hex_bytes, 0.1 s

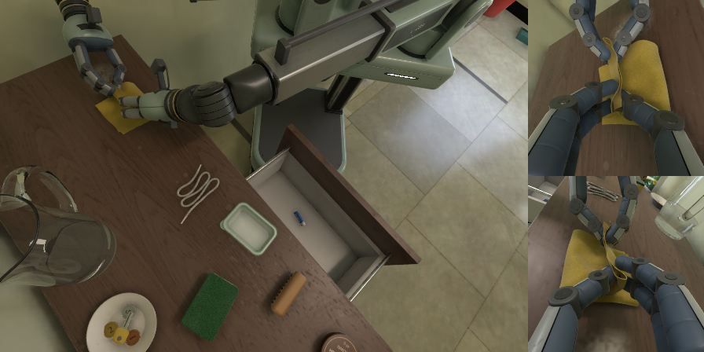R -274 491 384, 42 41 -81, -67 -47 -58, 0, tips 0 -6 147, 12 7 148, -12 6 148. L -222 492 337, -77 56 31, 62 57 54, 0, tips 0 6 147, 12 -6 148, -12 -5 148. Camera 759, 13 92 36, 99 -14 0

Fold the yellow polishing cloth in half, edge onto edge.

7D781081981D7FA828FFF8008008008008008008008008007DC7F481D7F18057ECFFF800800800800800800800800800
